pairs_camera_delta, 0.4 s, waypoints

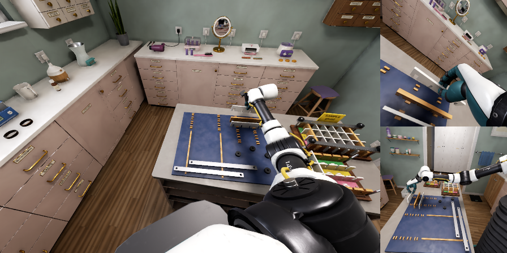R 360 -121 861, 2 62 79, 11 -78 61, 1, tips 15 39 124, 23 56 125, 7 55 125, -10 43 56, -22 42 51. Base. Head -26 48. Camera 674, 0 -67 -75

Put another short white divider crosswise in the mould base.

position x=-1 y=-32 z=-36 rotation rx=-0.1 ry=-0.1 rz=+0.1 grip=-1 thumb thumb_x=+1 thumb_y=+15 thumb_z=-5 index index_x=-1 index_y=-6 index_z=-2 middle middle_x=-1 middle_y=-8 middle_z=-4 ring ring_x=+0 ring_y=+1 ring_z=+0 little little_x=+0 little_y=+0 little_z=+0 | base forward=+0 left=+0 turn_left=+0.0
